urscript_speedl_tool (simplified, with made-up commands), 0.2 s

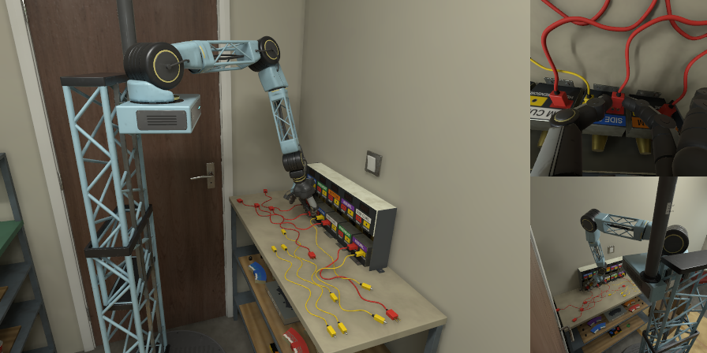R 225 671 1398, 34 93 16, -44 0 90, 15, tips 0 -23 175, 30 123 158, 0 16 177, -30 124 157. Base. Camera 737, 1 34 94, 100 -2 0

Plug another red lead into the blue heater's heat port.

speedl(in_tool([-0.040, -0.004, 0.016, 0.00, 0.00, 0.00]), a=5)
rq_move(255)
set_thumb([0.000, 0.000, 0.000])
set_index([0.000, 0.000, 0.000])
set_middle([0.000, 0.000, 0.000])
set_ring([0.000, 0.000, 0.000])
set_base([0.000, 0.000, 0.00])
